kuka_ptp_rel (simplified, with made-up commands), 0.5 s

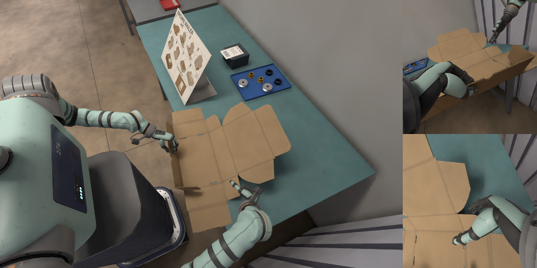R joints 26 20 -6 91 81 -98 106, 508 -137 877, -10 90 -43, 63 -28 -73, 70, tips 13 -2 105, 18 81 105, 3 80 105. L joints -11 32 -24 127 45 -49 40, 325 112 835, 4 -56 -83, -97 19 -17, 0, tips 13 -33 103, 18 -43 104, 4 -45 105. Torso joints 287. Base. Camera 323 -265 1589, 17 47 -87, 92 -39 -3

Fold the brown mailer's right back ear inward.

R: PTP_REL {A1 0.00, A2 0.02, A3 0.03, A4 -0.05, A5 0.04, A6 0.01, A7 -0.06}
R: GRIP(70.1)
L: PTP_REL {A1 -0.34, A2 -3.74, A3 -0.56, A4 -0.03, A5 -3.67, A6 -1.90, A7 1.56}
L: GRIP(0.5)
